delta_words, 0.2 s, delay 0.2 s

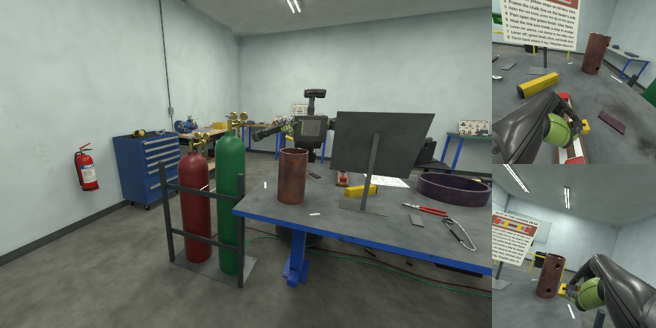R 316 224 1444, 7 65 -76, -43 -66 -61, 1, tips 15 35 124, 16 57 125, 7 45 63, -10 43 56, -22 42 51. L 677 388 1346, -69 68 23, 33 1 95, 2, tips 16 -34 124, 16 -57 125, 6 -45 63, -10 -43 56, -22 -41 51. Base. Camera 1402, 0 29 96, 100 -1 0

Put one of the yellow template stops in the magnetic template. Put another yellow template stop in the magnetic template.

R right 0 tipaway 0 close 1t504531486i507465479m500499501r500500500l500500500 L right 1 down 12 cw 1 close 2t504470487i507535479m500500500r500501500l501500500 B500500500
